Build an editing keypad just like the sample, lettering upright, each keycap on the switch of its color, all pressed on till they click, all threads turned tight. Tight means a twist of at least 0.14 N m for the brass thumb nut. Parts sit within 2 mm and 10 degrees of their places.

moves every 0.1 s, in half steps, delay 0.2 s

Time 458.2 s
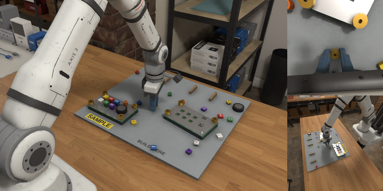C534 R510659462500600500467500406020e476529413

hold
R500494500
R500484497500496500500
R508456490500478500500
R516434481500454500500
R527436472500428500500
R532458465500408500500
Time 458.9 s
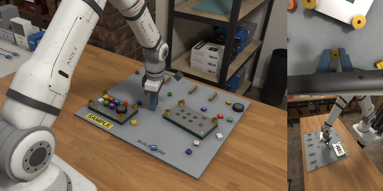C534 R511656461500600500473500404020e475527410

R537480462500398500500
R538488461499394498500
R536492460499394498500
R536492460499396498500
R536494460499396498500
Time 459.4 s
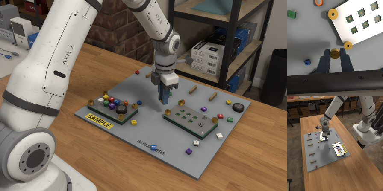C534 R519646453499600501549501413020e477521402

R537494459499394498500
R537492459499394498500
R536492460500396500500
R536494460500396500500
R537494462499396498500
